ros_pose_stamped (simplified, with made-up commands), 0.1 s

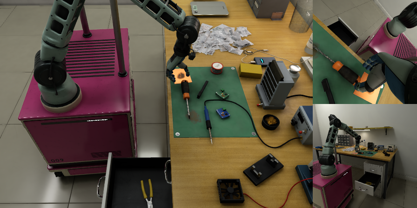R 371 485 818, 2 42 -91, -6 -90 -42, 48, tips 13 9 104, 18 69 105, 4 70 105, -10 70 102, -23 71 92. Camera 1180 313 1543, -67 6 -74, 9 100 0
pose: {position: {x: 0.3713, y: 0.4855, z: 0.8178}, orientation: {x: -0.976, y: 0.029, z: -0.002, w: 0.217}}
gripper: {position: 0.0476}
thumb: {thumb_x: 0.0126, thumb_y: 0.0093, thumb_z: 0.1042}
index: {index_x: 0.0175, index_y: 0.0694, index_z: 0.1052}
middle: {middle_x: 0.0036, middle_y: 0.0696, middle_z: 0.1053}
ring: {ring_x: -0.0101, ring_y: 0.0703, ring_z: 0.1021}
little: {little_x: -0.0233, little_y: 0.0715, little_z: 0.0919}

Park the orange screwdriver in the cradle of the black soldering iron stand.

pose: {position: {x: 0.3732, y: 0.4887, z: 0.8090}, orientation: {x: -0.976, y: 0.029, z: -0.002, w: 0.217}}
gripper: {position: 0.0451}
thumb: {thumb_x: 0.0126, thumb_y: 0.0123, thumb_z: 0.1042}
index: {index_x: 0.0175, index_y: 0.0684, index_z: 0.1052}
middle: {middle_x: 0.0035, middle_y: 0.0694, middle_z: 0.1053}
ring: {ring_x: -0.0101, ring_y: 0.0683, ring_z: 0.1021}
little: {little_x: -0.0234, little_y: 0.0695, little_z: 0.0918}
